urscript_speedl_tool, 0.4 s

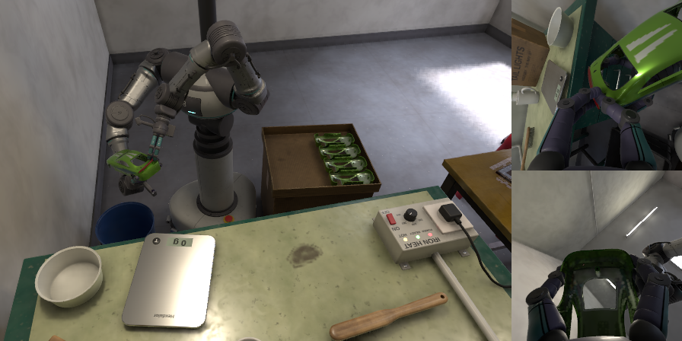R -276 685 684, 52 -76 -39, 60 0 80, 64, tips 0 -38 96, 8 37 96, -8 38 97. L -261 651 701, -23 61 -76, -26 71 65, 0, tips 0 4 96, 8 -1 96, -8 -4 96. Camera 1491, 2 70 71, 100 -3 0

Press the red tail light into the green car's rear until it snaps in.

speedl(in_tool([0.000, 0.000, 0.000, 0.00, 0.00, 0.00]), a=5) # right
rq_move(105) # right
set_thumb([0.000, 0.000, 0.000]) # right
set_index([0.000, 0.000, 0.000]) # right
set_middle([0.000, 0.000, 0.000]) # right
speedl(in_tool([0.000, 0.000, 0.000, 0.00, 0.00, 0.00]), a=5) # left
rq_move(255) # left
set_thumb([0.000, 0.000, 0.000]) # left
set_index([0.000, 0.000, 0.000]) # left
set_middle([0.000, 0.000, 0.000]) # left
